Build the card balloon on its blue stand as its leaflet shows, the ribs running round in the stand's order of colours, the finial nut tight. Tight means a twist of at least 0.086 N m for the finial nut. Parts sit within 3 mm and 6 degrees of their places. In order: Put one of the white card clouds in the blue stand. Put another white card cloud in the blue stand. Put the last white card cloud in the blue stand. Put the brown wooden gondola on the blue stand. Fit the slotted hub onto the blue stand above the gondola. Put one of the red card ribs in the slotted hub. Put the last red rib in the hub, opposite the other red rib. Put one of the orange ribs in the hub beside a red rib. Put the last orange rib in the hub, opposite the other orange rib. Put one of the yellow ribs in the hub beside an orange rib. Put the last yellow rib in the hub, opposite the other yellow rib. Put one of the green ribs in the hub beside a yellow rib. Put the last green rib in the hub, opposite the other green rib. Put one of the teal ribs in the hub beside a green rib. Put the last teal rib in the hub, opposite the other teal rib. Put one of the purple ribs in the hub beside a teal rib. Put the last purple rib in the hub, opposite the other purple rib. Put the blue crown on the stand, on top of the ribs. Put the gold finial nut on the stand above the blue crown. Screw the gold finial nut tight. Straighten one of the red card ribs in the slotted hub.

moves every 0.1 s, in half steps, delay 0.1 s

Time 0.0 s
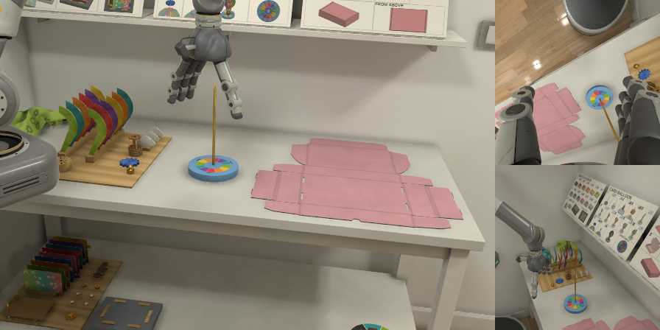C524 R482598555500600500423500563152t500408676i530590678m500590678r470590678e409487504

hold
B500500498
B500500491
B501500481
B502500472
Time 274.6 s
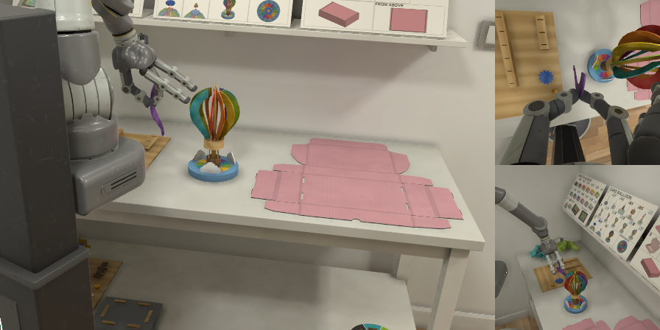C524 R441613599527594521592481465000t500492674i530624656m500511676r470626656e417484511

R576494445505558497500
R570490468507550496500
R562488489510542496500
R550488509511530495500
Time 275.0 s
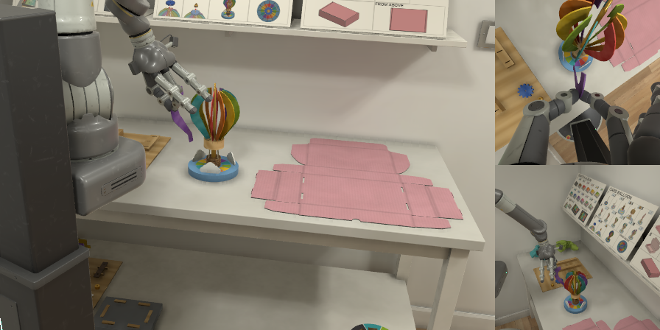C524 R457612589535593513569484430000t500492674i530624656m500511676r470626656e421482507

R539490518511522495500
R529494520510514496500
R519500519507508496500
R513504513e485504517
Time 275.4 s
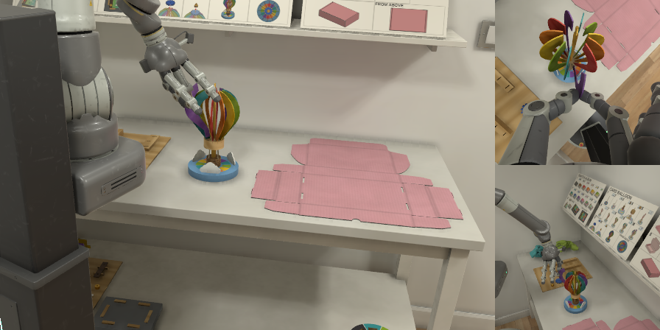C524 R465610592539591515557489419000t500492674i530624656m500511676r470626656e420483509

R507506507502500499500e487504513
R502504503
hold
hold
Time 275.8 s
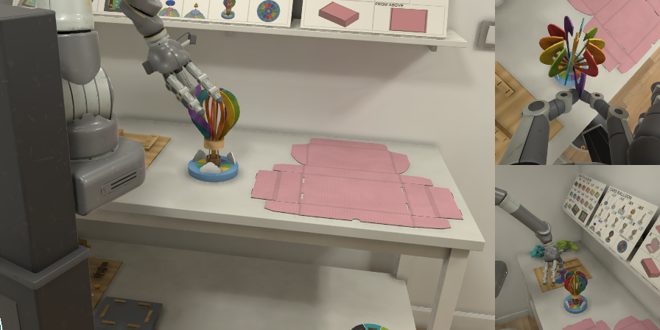C524 R466611594540591515557489418000t500492674i530624656m500511676r470626656e418484512

hold
R501502502501500497500
R502504503502500496500
R501508502
R500512500
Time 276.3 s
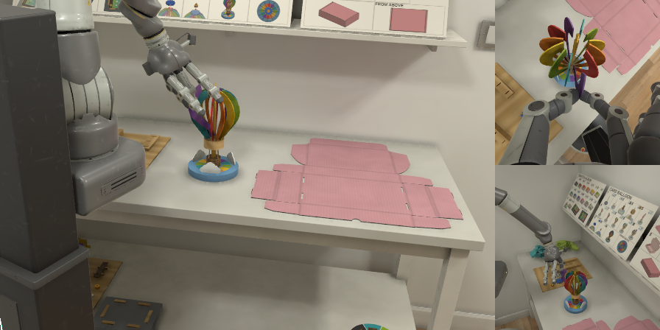C524 R466612594541590516557489418000t500492674i530624656m500511676r470626656e417484512

R500510500
R499506498
R496502498
R495500496498500501500
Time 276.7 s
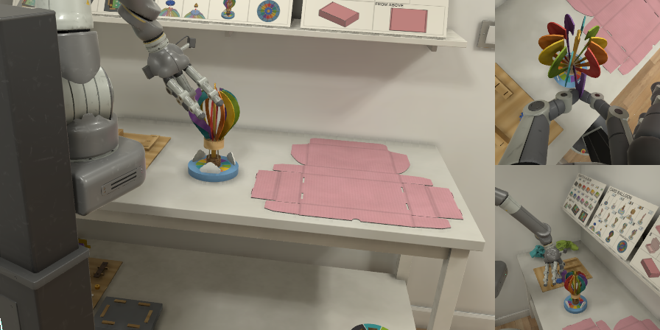C524 R466614594541590516557489418000t500492674i530624656m500511676r470626656e416484514

R495500496
R495502496499500503500
R494502494
R497500495498498501500
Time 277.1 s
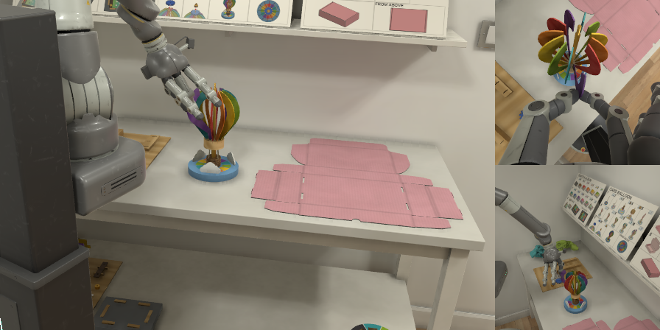C524 R465614593540590516557489418000t500492674i530624656m500511676r470626656e417484513

R507496493494482506500
R521494489492466510500
R530494488490460511500
R529492494488462510500
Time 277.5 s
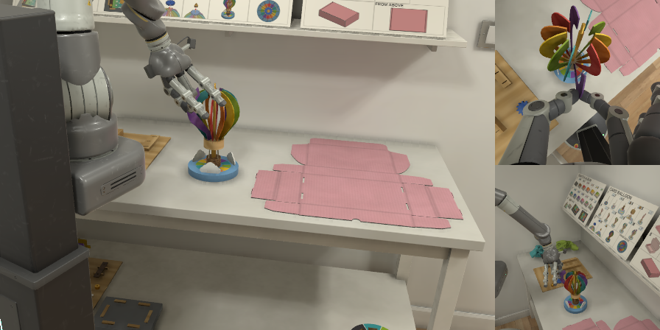C524 R467614592535592517567488427000t500492674i530624656m500511676r470626656e420483510

R524490508480478513500
R521490522476494518500
R516496525479498516500
R512500519488498510500
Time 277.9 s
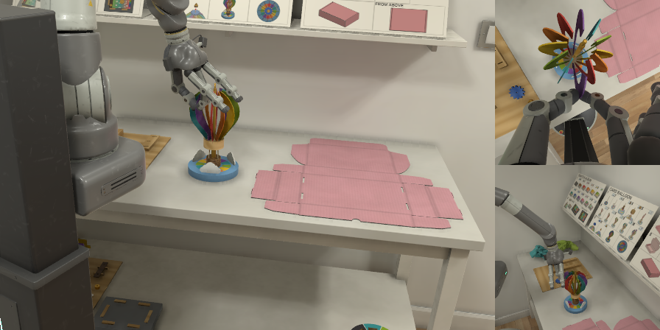C524 R472612593522597509580487442000t500492674i530624656m500512676r470626656e422485516

R507500507493500504500
R501500502
hold
hold
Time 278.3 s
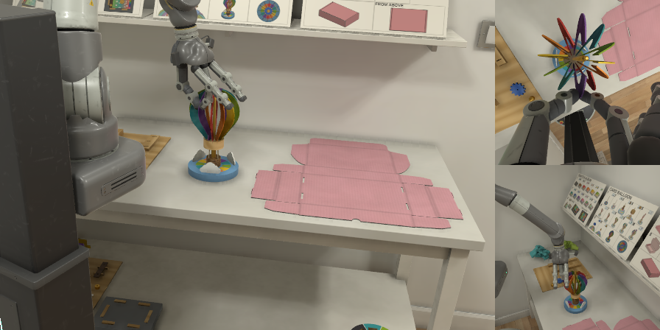C524 R474612595518598503581487443000t500492674i530624656m500512676r470626656e422487523

R500500500502500499500
R498502501502500496500
R497502502503500493500
R496504500505500492500
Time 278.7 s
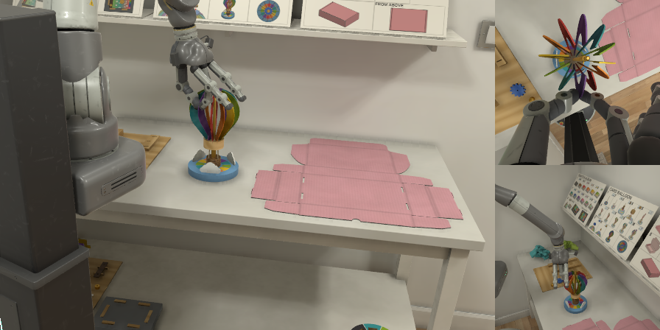C524 R473612596519598504581487443000t500492674i530624656m500512676r470626656e422486522

R497506499506498494500
R499506498507498496500
R499508498505500497500
R500508500
